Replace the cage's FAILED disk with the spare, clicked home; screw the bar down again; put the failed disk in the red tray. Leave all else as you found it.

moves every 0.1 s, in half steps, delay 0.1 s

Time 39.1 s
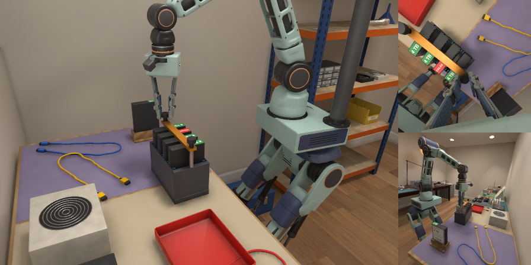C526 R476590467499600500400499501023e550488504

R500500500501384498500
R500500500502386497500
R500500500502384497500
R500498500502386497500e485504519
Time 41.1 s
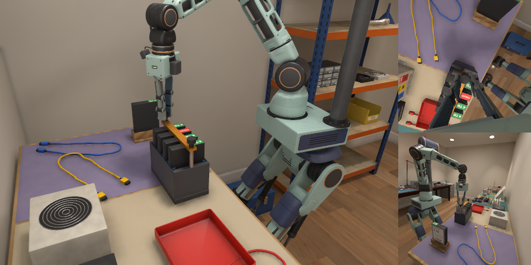C526 R476589467499600500535500594023e536497528

R502500497501476498500
hold
hold
R502500497501502498511
hold
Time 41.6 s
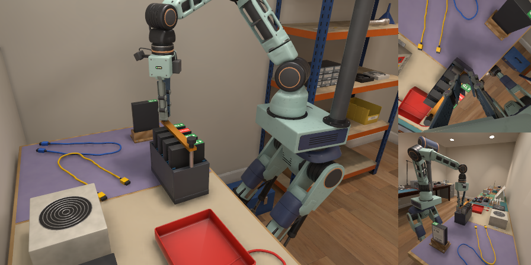C526 R476589467499600500516500599023e534499530

hold
hold
R499500502500526500500
R499500502500572500500
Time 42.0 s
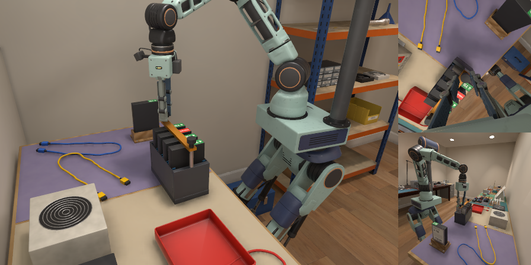C526 R476589467500600500516500599034e534499530

R500500500502604501500
R500500500501614503500
R500498500501614503500e522482473
R501498503499616502500
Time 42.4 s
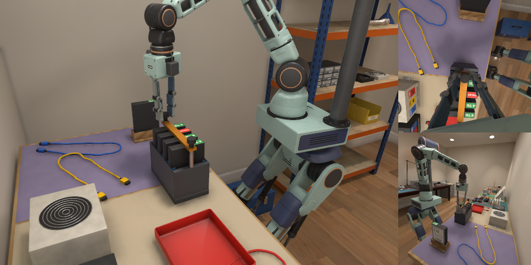C526 R476590467500600500575500567034e538495524

R500500500499616502500
R500500500502616501500
R500500500502614501500
R500500500499614502500
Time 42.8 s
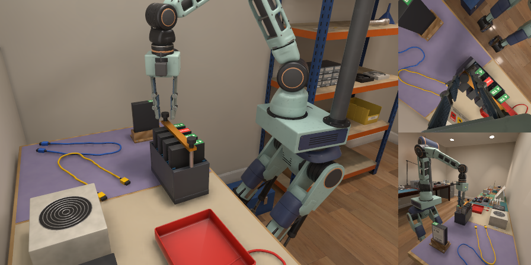C526 R476590467500600500599500485034e542492517

R502498501499616502500
R500498500502614501500
R500500500502614501500e507496485
R500502500501614503500
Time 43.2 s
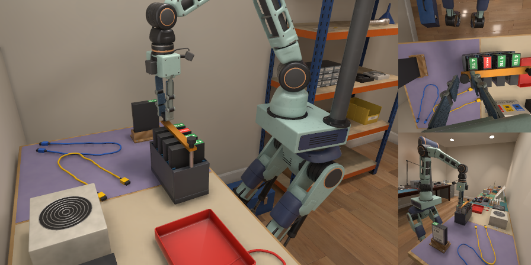C526 R476590467500600500552500414034e545490512

R500500500499612502500
R500500500499616502500
R500500500499614502500
R500500500500614500500
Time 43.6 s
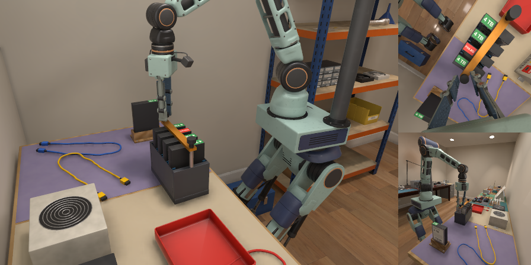C526 R476590467500600500468500405034e547489509

R500500500502614501500
R500500500501616503500
R500500500501616503500
R500500500499614502500e503500492
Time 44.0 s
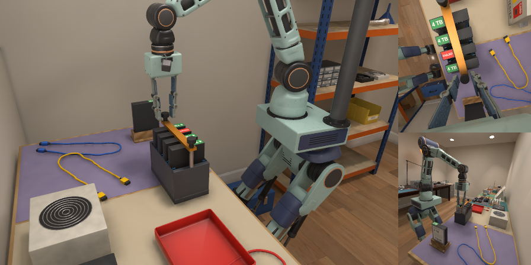C526 R476590467500600500407500464034e549488505

R500500500500616500500
R499500502500616500500
R500500500501590503500
R500500500501542503500
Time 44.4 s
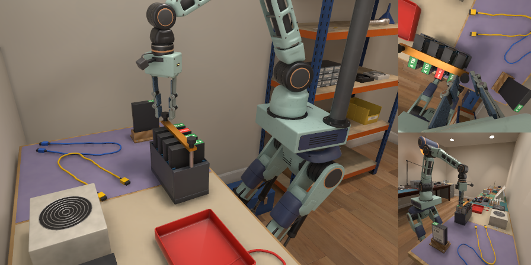C526 R476590467500600500412501548034e550488502

R500500500500510500500
hold
hold
R500500500500500500466
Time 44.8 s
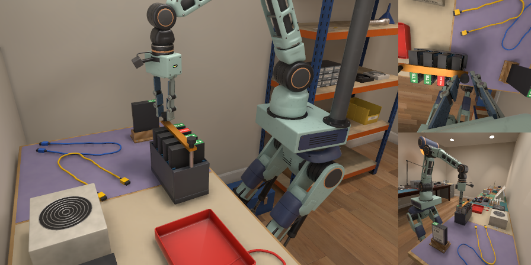C526 R476590467500600500423500564034e550488502

R500500500
hold
hold
hold
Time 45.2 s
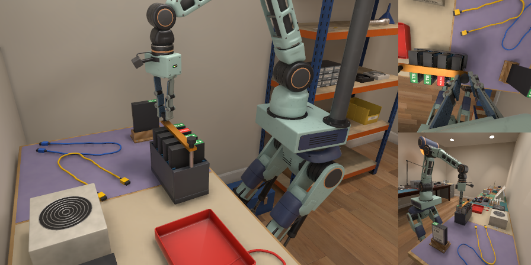C526 R476590467500600500423500564023e550488502

hold
R501500498500474500500
R501500498500428500500
R500498500501396498500
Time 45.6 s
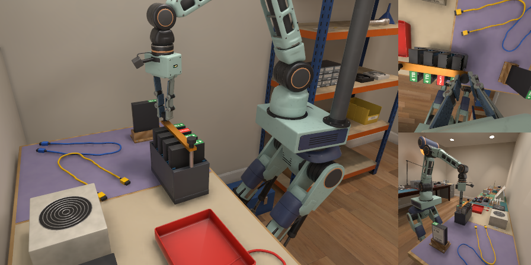C526 R476590467500600500418500557023e550488502

R500498500501386498500
R500498500499386497500e493502519
R501498498499386497500
R501498498499386497500
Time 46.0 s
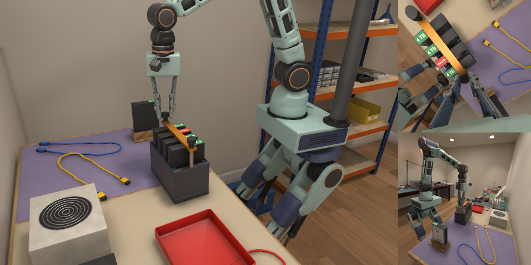C526 R476590467499600500402499478023e549489505

R501498498500384496500
R501498498502386497500
R501498498502386497500e488504519
R501498498502384497500
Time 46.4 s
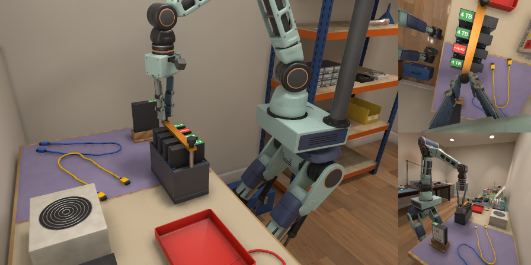C526 R476590467499600499453499412023e548489508

R501498498502386497500
R501498498501386498500
R501498498501384498500
R501498498502386497500e483510523
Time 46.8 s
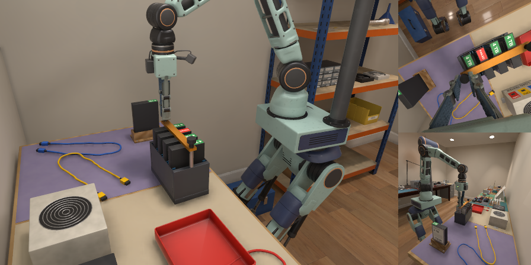C526 R476590467499600499538500408023e546490512

R501498498501386498500
R501498498499384497500
R501496498499386497500
R501494498499386497500e482512529
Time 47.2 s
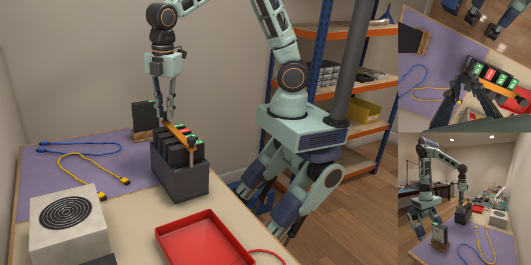C526 R476590467500600500595500470023e543491516

R501494498499386497500
R501492498500384496500
R501490498500384496500
R501498498499384497500e475522536
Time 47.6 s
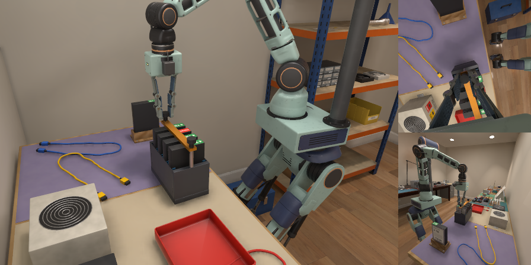C526 R476588467500600500585500553023e539494522

R501500498498384499500
R500502500498410499500
R500502500498458499500
hold
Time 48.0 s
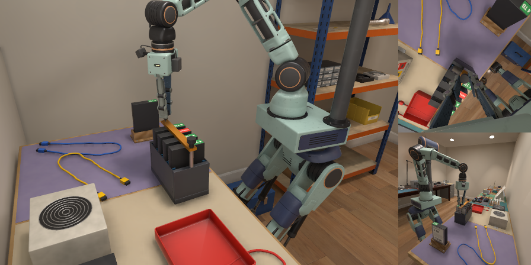C526 R476588467500600500517500598023e534498530

R500500500500500500500
hold
R499490502500506500500
R496470507500516500500
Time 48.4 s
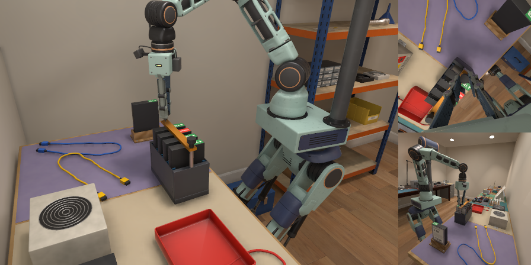C526 R476588467500600500516500599023e534498530

R488462526500536500500
R476470549500566500500
R467488562500586500500
R467506567502596501500e509496501
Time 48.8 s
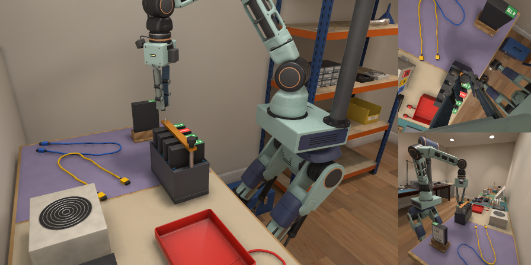C526 R473581472500600500543500590023e539496529

R471530557502598501500
R479554544502600501500
R486568529502600501500
R491574518501600503500
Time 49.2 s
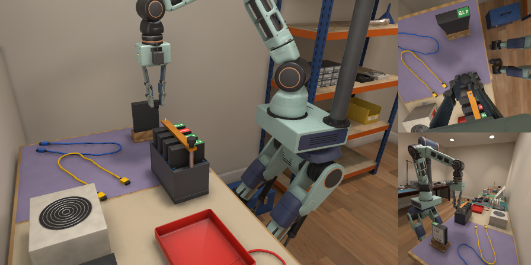C526 R467588485501600500593499536023e539496529

R494578513501600503500
R497578508501600503500
R500578504501600503500
R500578500502600501500
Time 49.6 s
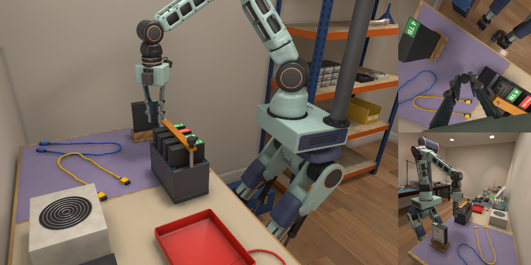C526 R465607488500600500588500453023e534498523

R500576500502596501500e471518479
R500578500501596503500
R502570501501576503500
R502560501501548503500
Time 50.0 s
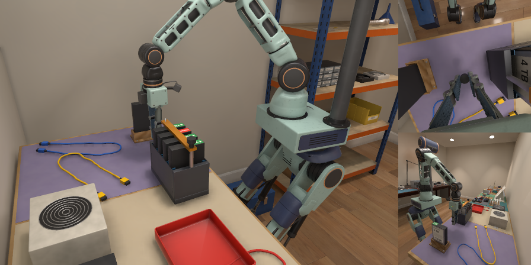C526 R465622488500600500542500409023e529501519

R500550500500526500500
R500536500
R500522500
hold
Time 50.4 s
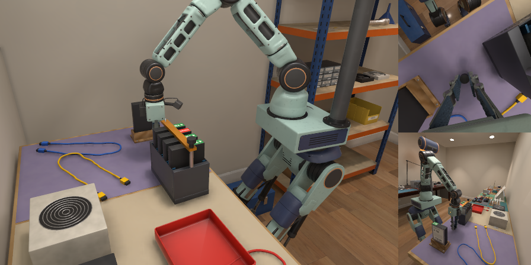C526 R465634488501600500519500402023e524505516

hold
R500504500500500500522
hold
hold
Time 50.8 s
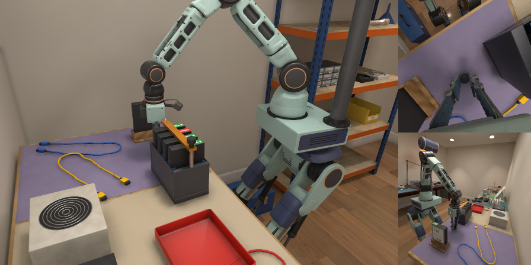C526 R465634488500600500519500402026e523506516

hold
hold
hold
R500486500
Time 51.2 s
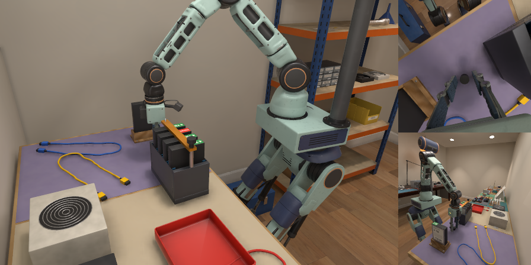C526 R465635488500600500519500402045e523506516

R500462500500502500500
R500432500500512500500
R498406499500530500500
R498392499500546500500
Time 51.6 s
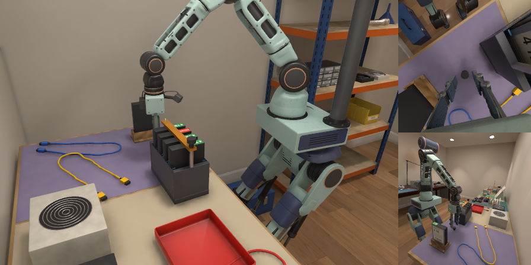C526 R465624488500600500512500401045e527502516

R501390498500556500500
R504388490502564501500e552466488
R510388478500566500500
R519398460500564500500
